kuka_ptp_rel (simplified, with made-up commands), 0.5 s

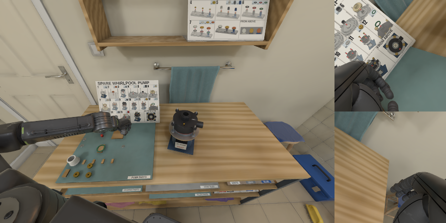R joints 26 108 -4 119 98 -68 29, 419 -384 383, 0 0 -100, 100 0 0, 81, tips 13 -10 103, 18 89 104, 3 90 105, -11 90 102, -24 88 86. L joints 85 88 -108 126 43 -49 61, 433 354 112, 0 0 -100, -100 -7 0, 0, tips 14 -30 91, 16 -47 92, 6 -37 62, -8 -34 55, -18 -32 50. Torso joints 715. Base. Head 18 42. Camera 132 25 613, 71 23 -67, 31 -95 0

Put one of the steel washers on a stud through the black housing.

R: PTP_REL {A1 -0.30, A2 -0.02, A3 0.18, A4 -0.11, A5 -0.03, A6 0.05, A7 -0.04}
L: PTP_REL {A1 -5.41, A2 3.49, A3 -4.51, A4 -0.93, A5 -11.61, A6 5.33, A7 9.46}
L: GRIP(15.7)
L: SET_thumb({thumb_x -0.6, thumb_y 3.4, thumb_z -1.4})
L: SET_index({index_x -1.0, index_y -4.2, index_z -0.2})
